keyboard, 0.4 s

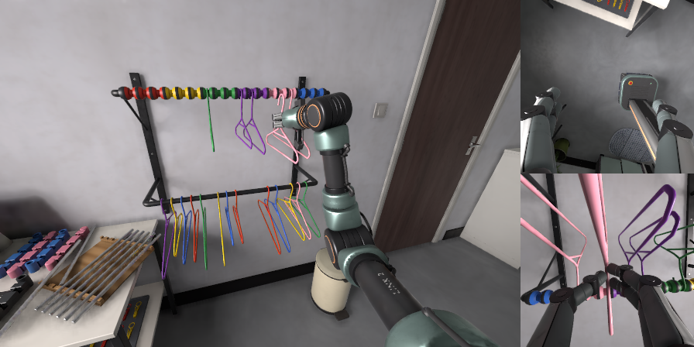R 71 88 633, -30 21 93, -95 -2 -31, 0, tips 0 -9 146, 12 8 147, -12 9 147. L -494 290 -36, 0 100 0, 87 0 50, 126, tips 0 75 145, 12 -74 147, -12 -74 147. Base. Head -30 23. Camera 642, 0 39 92, 100 0 0

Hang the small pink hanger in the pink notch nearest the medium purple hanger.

R> a9 r45 w65 i2 e2 j1 x1
